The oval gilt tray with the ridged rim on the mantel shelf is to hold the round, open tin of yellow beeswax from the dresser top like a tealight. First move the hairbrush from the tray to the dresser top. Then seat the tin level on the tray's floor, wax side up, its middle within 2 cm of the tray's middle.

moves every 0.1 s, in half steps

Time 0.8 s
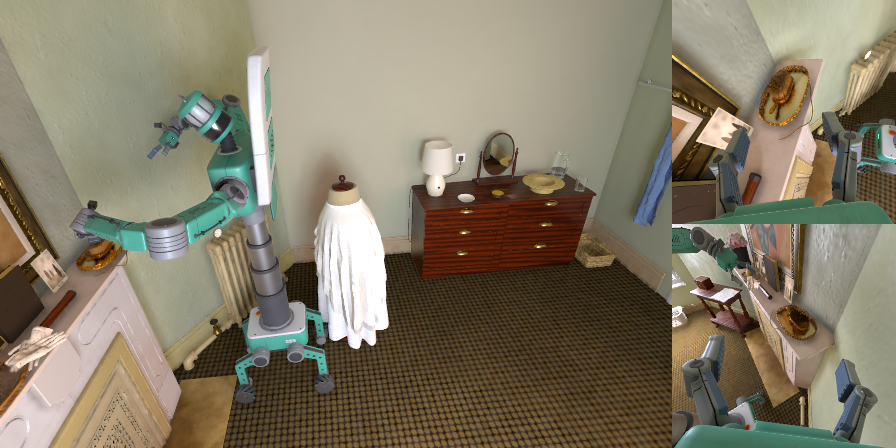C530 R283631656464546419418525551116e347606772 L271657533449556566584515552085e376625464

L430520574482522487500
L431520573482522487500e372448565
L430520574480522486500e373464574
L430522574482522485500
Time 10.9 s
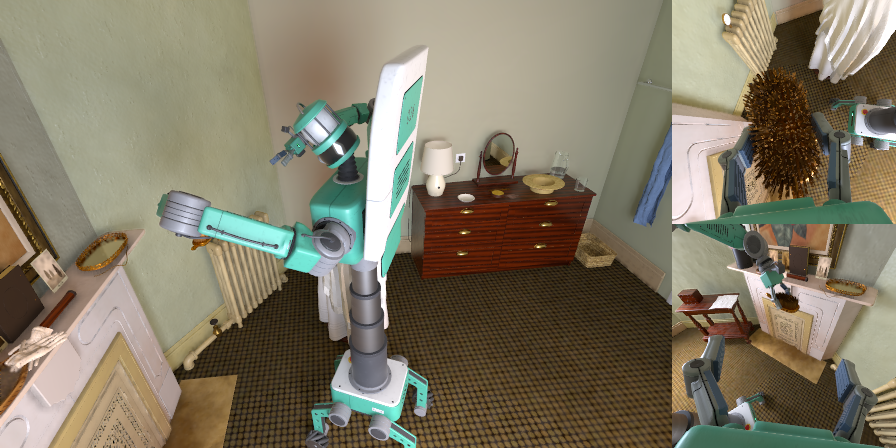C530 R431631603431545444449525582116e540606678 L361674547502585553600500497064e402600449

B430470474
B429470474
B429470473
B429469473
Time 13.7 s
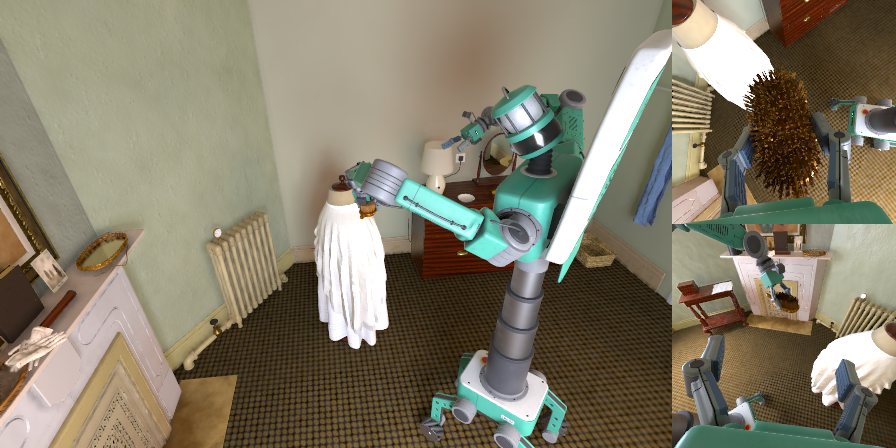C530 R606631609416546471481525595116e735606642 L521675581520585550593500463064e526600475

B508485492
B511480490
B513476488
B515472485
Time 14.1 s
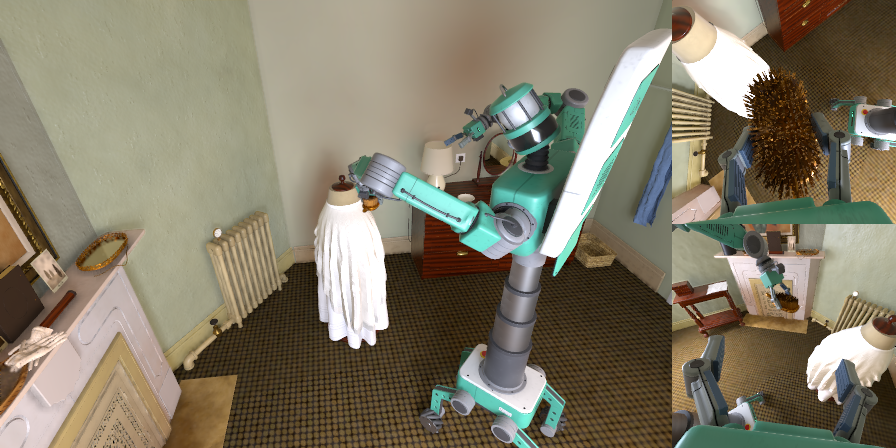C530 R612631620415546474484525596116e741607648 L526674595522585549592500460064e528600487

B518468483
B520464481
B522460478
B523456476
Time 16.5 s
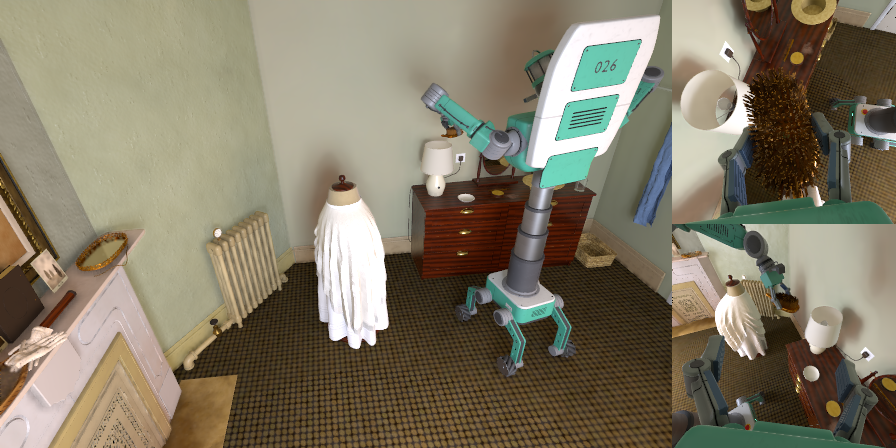C530 R754631774414545522536525590116e877606729 L668674797544585530557500418064e610600701

B529444470
B528447471
B527449473
B525453475
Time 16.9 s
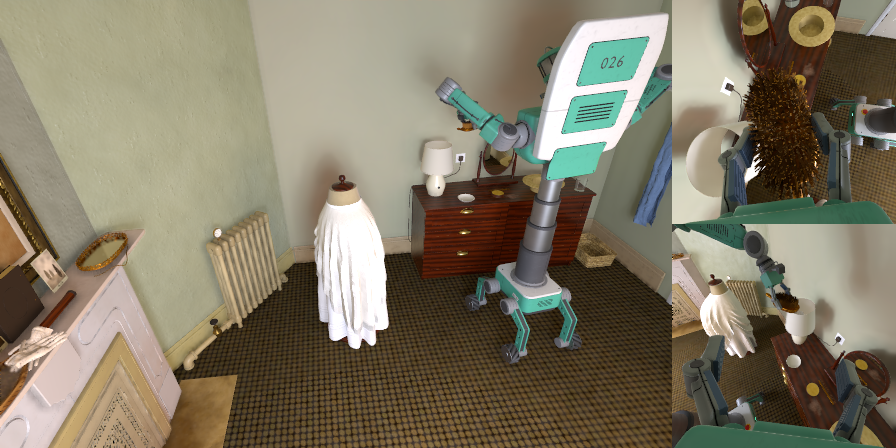C530 R779631787415545528542525587116e901606734 L695674816546585527551500414064e633600729

B523456477
B521461479
B519465481
B517469483
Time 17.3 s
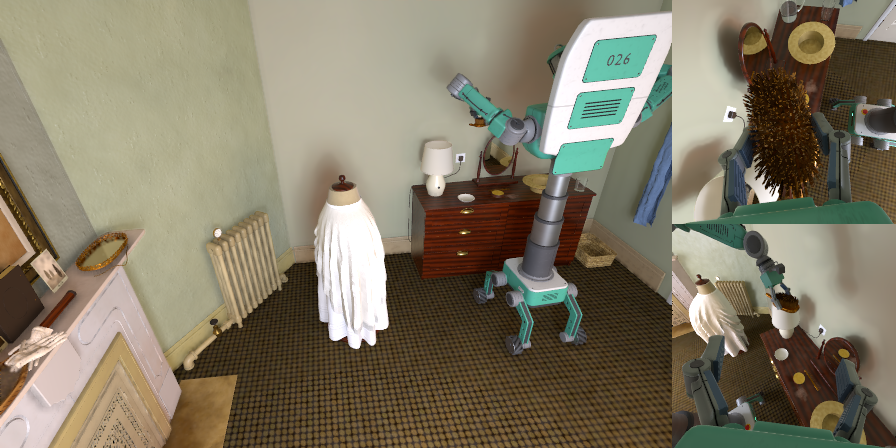C530 R804631798418545534548525584116e919606737 L721674834547585524545500411064e652600749

B515473485
B513477488
B510482490
B507487493
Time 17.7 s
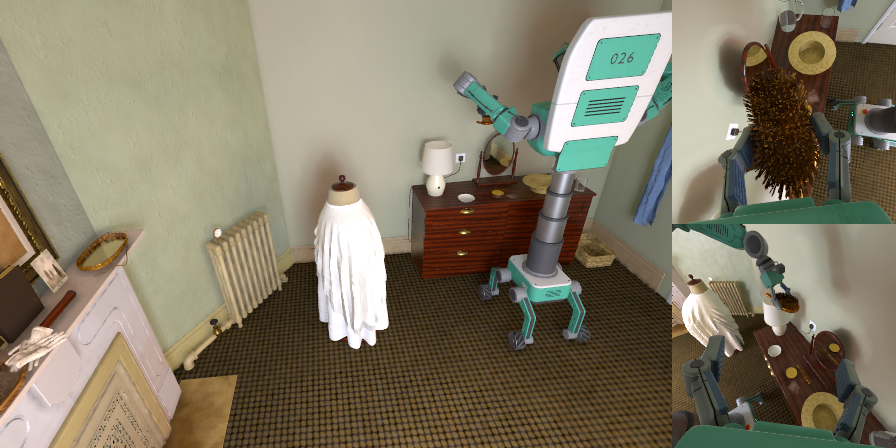C530 R815631803419545536551525582116e930606738 L733674841548585522542500409064e663600760

B504491495
hold
hold
hold
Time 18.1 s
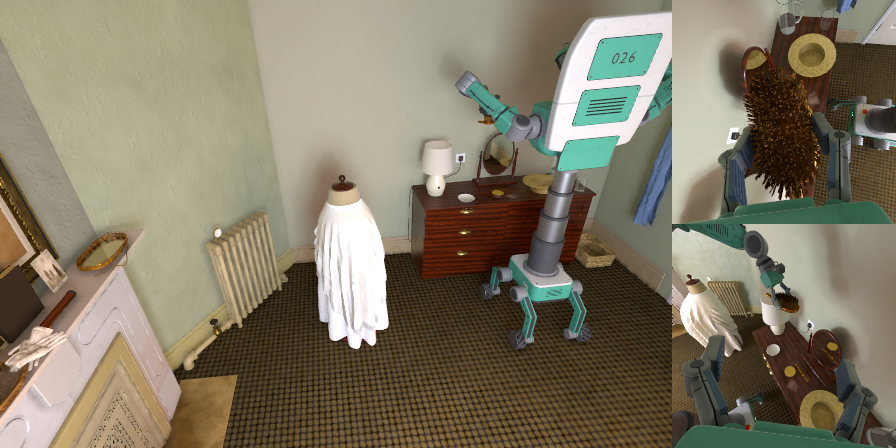C530 R818631804419545537552525582116e932605738 L737674842548585522541500409064e666600762

hold
hold
hold
hold
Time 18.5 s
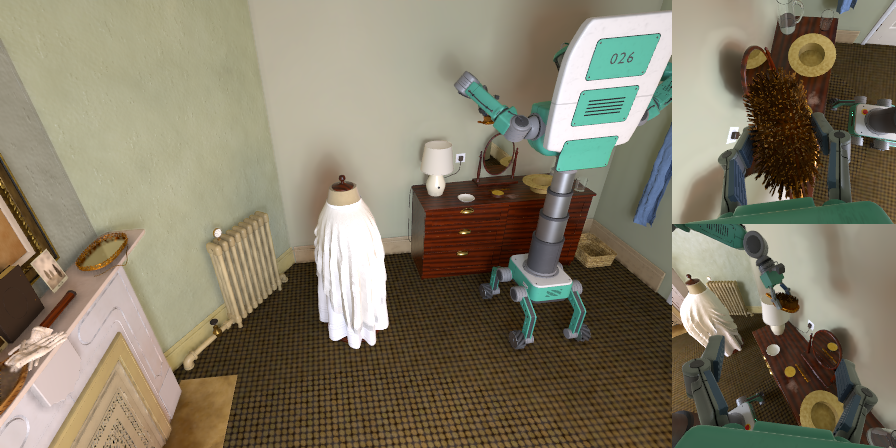C530 R817631804419546537552525582116e933606738 L736674842549585522541500409064e666600762

hold
hold
hold
L497518497500494500500
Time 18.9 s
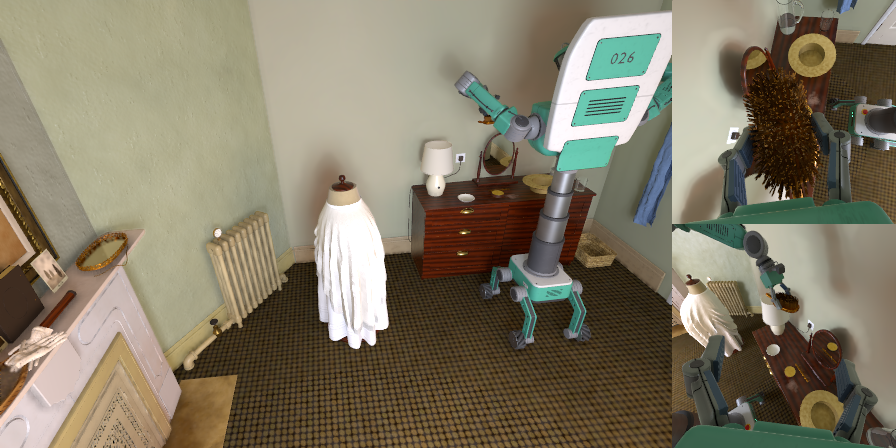C530 R817631804419545537552525582116e933606738 L737675842548585522542500409064e666600763

L496542499500488500500
L494572498500482500500
L493590499500476500500
L492604501501472498500e528520529
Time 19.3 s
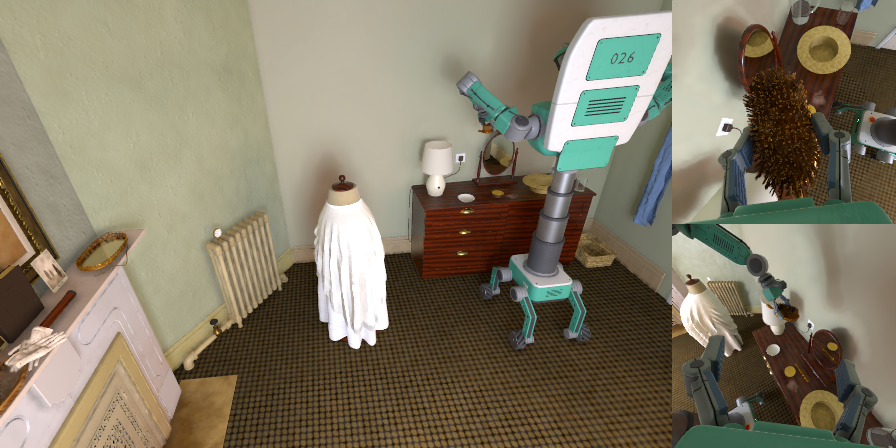C530 R817631804419546537552525582116e933606738 L736691843545585528554499416064e670601765

L492606501503472500500
L491608498500470500500e560516540
L491606498500470500500e573520543
L492606501502470501500e572534545
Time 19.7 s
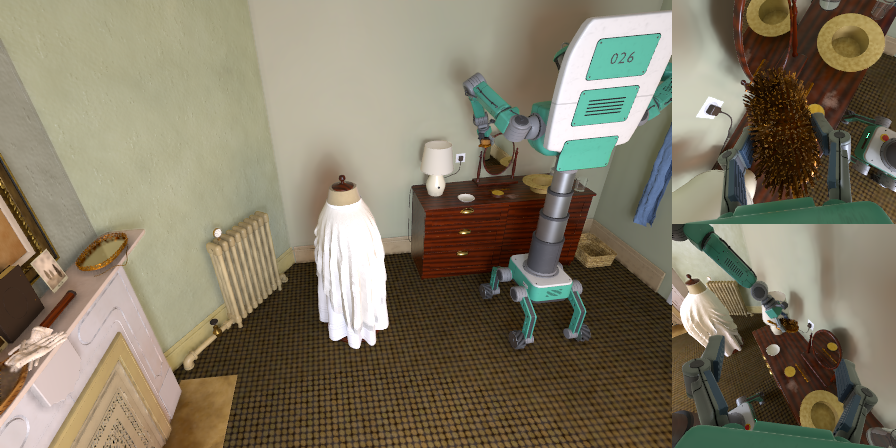C530 R817631804419546537552525582116e933606738 L734712843539585536569499428064e681605773

L490606502502470501500
L492606501502472501500
L490608499500472500500e549572538
L490608499500470500500e541584535
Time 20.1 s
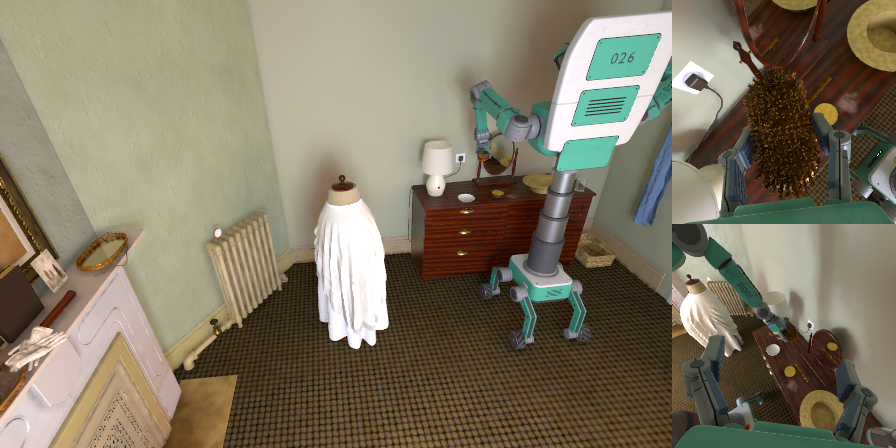C530 R818631804419545537552525582116e933606738 L733735844530585544582500443064e693617782

L490606499500470500500e541586529
L493606499502470501500e539594525
L494606500503472500500e536602520
L493606499501472498500
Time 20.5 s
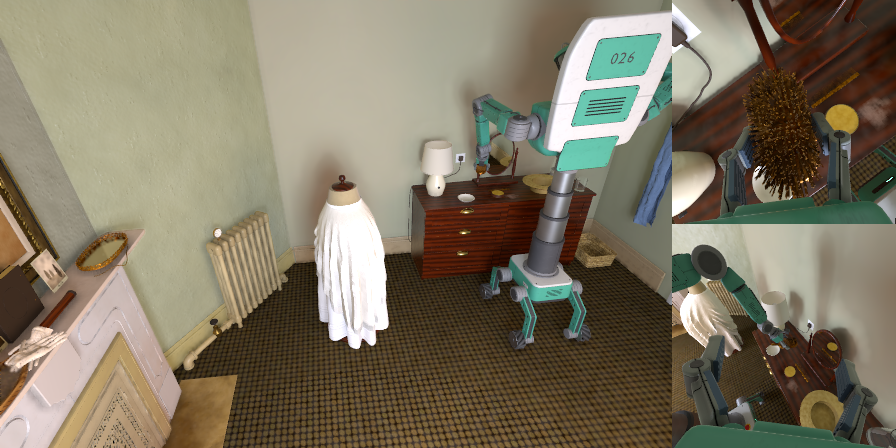C530 R817631804419546537552525582116e933606738 L731762844519585550593500464064e700636787

L493600499501472498500e532600506
L494578498500478500500e527584502
L497554497500484500500
L498526499
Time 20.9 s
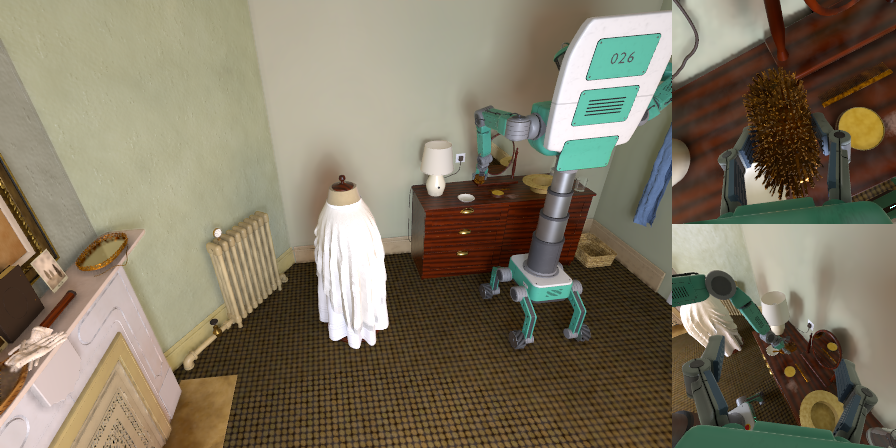C530 R817631804419545537552525582116e933606738 L730777845511585552598500479064e705652787

hold
L498496499
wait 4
L500498500
hold
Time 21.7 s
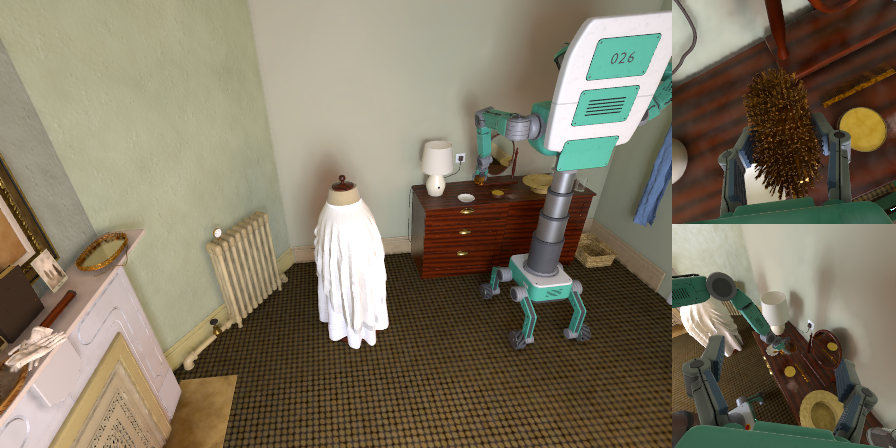C530 R817631804419545537552525582116e933606738 L730778845511585552598500479064e706654787

hold
hold
L498512496
L498532496
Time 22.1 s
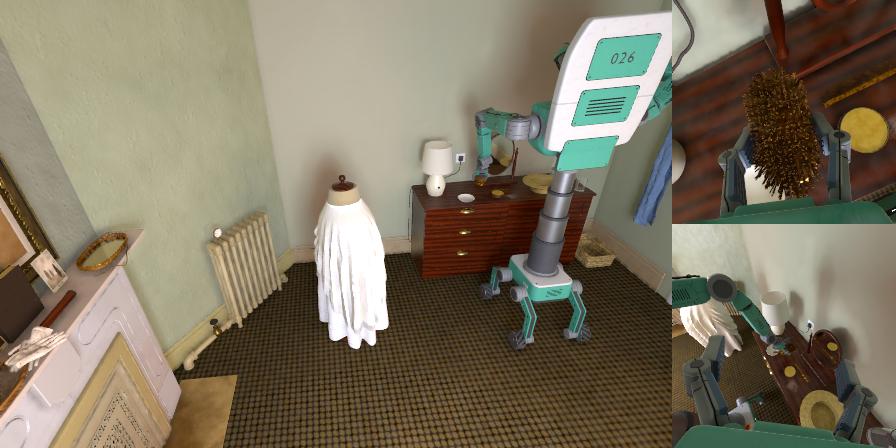C530 R817631804419545537552525582116e933606738 L730779845511585552598500479064e706655787

L498558496
L498572499
L501574496
L500564497
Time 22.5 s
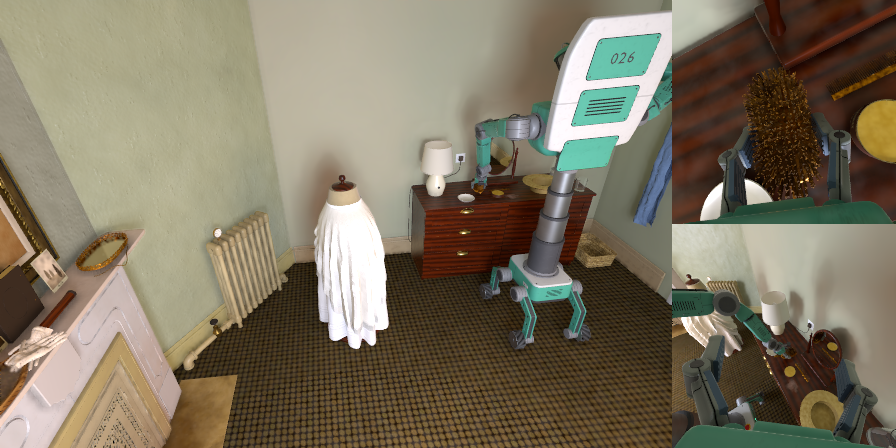C530 R817631804419546537552525582116e933606738 L730795845511585552598500479064e707670784

L498546496
L498528496
L498518496
L498514499
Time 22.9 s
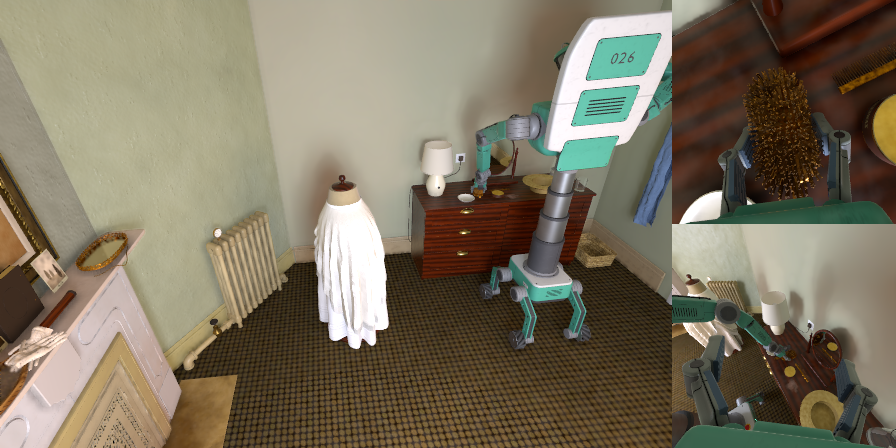C530 R817631804419545537552525582116e933606738 L730802844511585552598500479065e708680781

L497508497500498500500
hold
hold
L498502499500498500537
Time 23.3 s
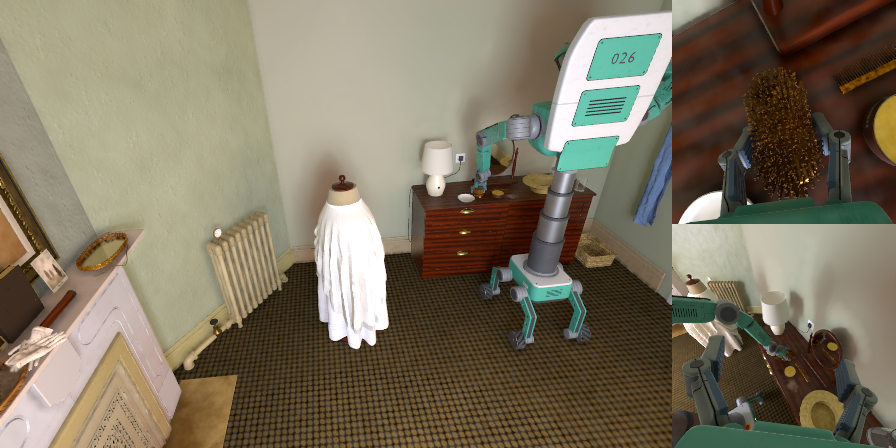C530 R818631804419545537552525582116e933606738 L730802844511584552598500479064e708681780

L498498499
hold
L497494497500500500500
L497480497
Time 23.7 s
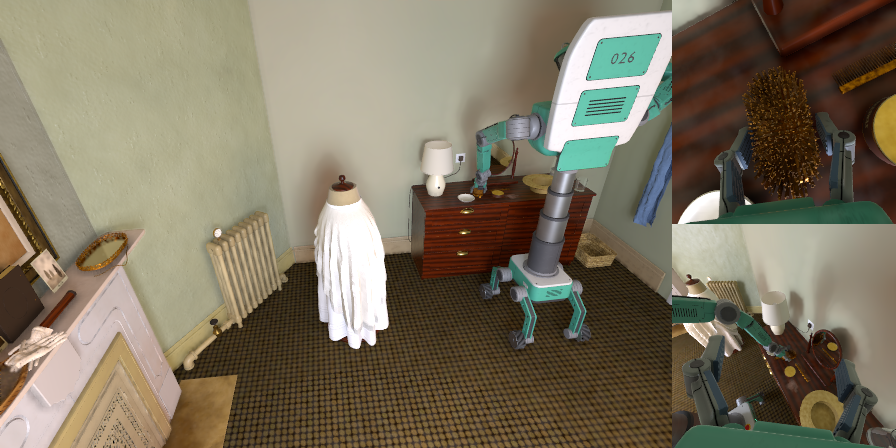C530 R817631804419545537552525582116e933606738 L730802844511585552598500479084e708680780

L498458499
L498432499e502428525
L501414496e502410528
L519410487499504502500
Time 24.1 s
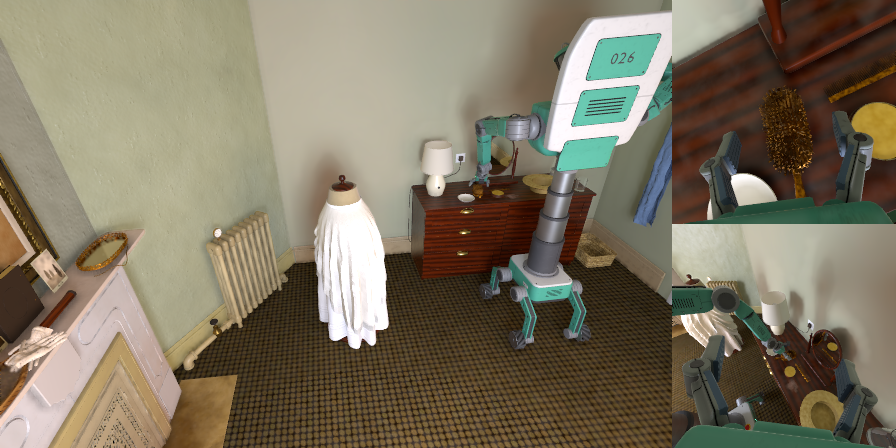C530 R817631804419545537552525582116e933606738 L731790844511584553598500479102e707666785

L539420475497510500500
L565450463497518500500
L583482454497522500500
L591502451496526502500
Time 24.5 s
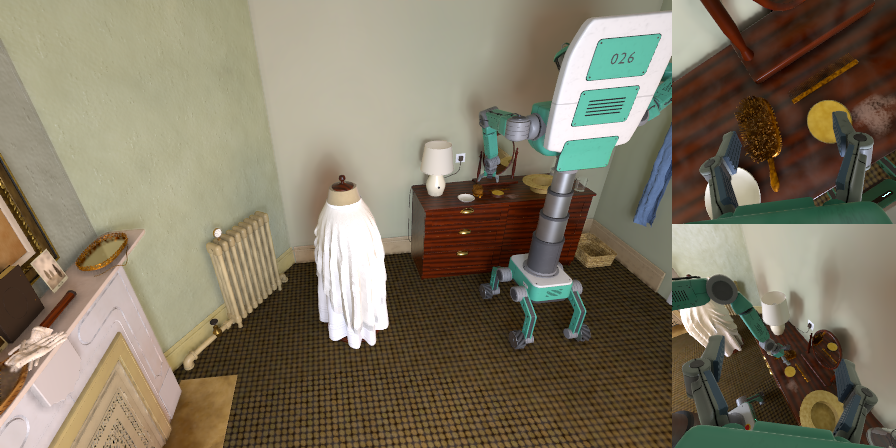C530 R817631804419545537552525582116e933606738 L743779838516585550595500468102e712654787

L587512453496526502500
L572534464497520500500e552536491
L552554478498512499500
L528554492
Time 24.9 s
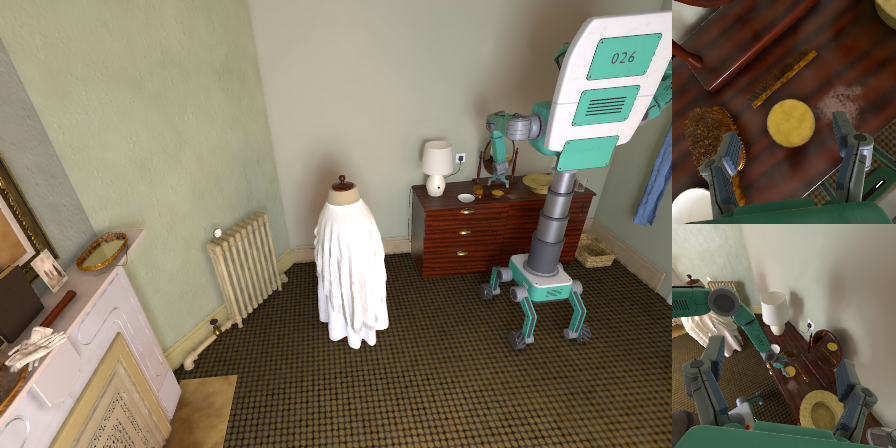C530 R818631804419545537552525582116e933606738 L759786831522586545589500455102e722660786

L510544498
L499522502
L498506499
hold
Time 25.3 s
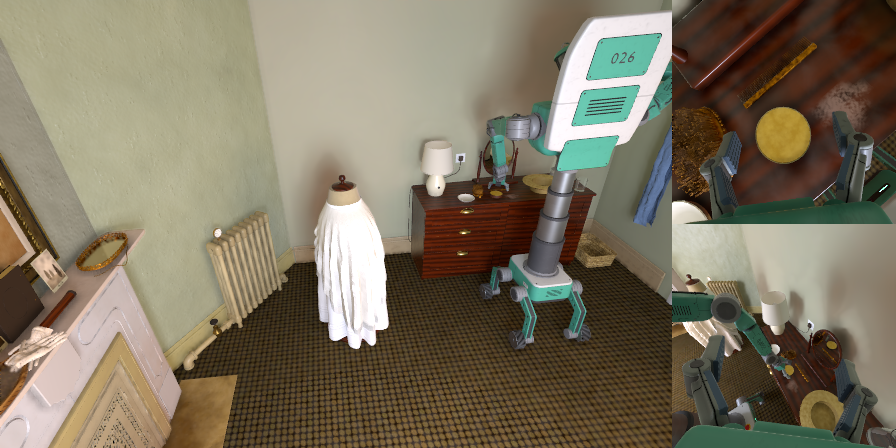C530 R817631804419546537552525582116e932606738 L760792831523586545589500455102e723667784

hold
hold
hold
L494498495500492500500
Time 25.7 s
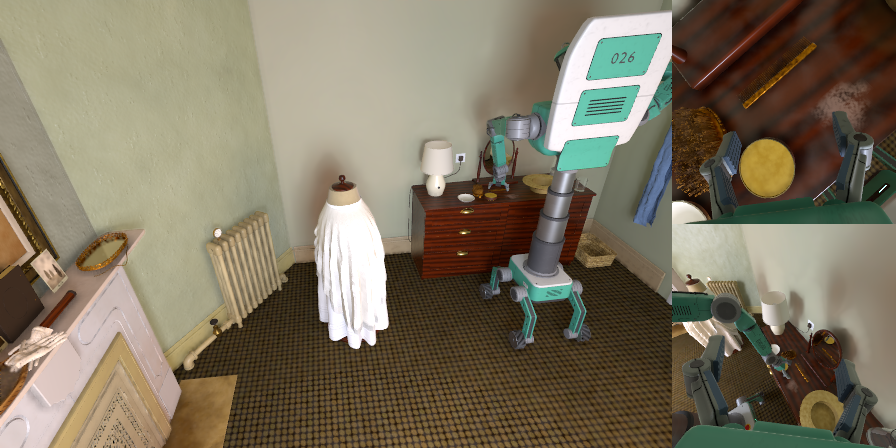C530 R817631804419545537552525582116e932606738 L760792831523586545589500455102e723667784

L490498494500484500500
L484500491500476500500e507502498
L479502488500468500500e501506498
L476504485500464500500e501510498
